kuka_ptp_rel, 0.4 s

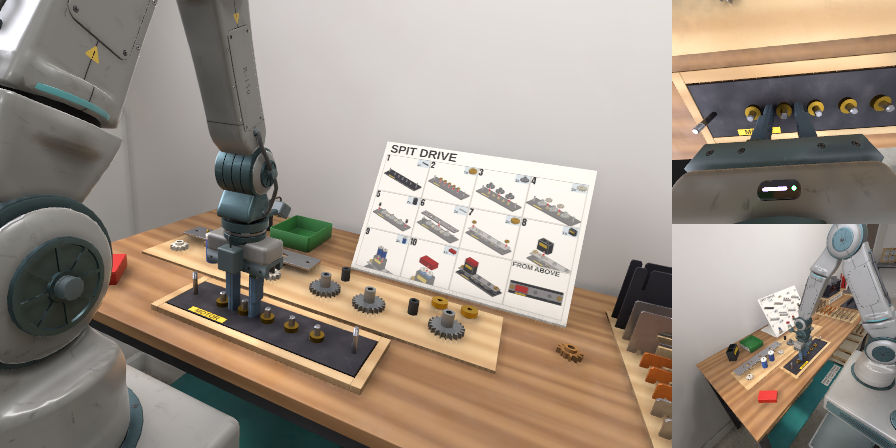R joints -9 23 -2 138 3 19 4, 392 42 875, 1 0 -100, 0 -100 0, 30. Torso joints 532. Base. Camera -69 -311 1220, 87 38 -32, 43 -90 9

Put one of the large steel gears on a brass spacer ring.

PTP_REL {A1 0.64, A2 -4.90, A3 -0.58, A4 -1.37, A5 -0.63, A6 6.28, A7 -0.56}
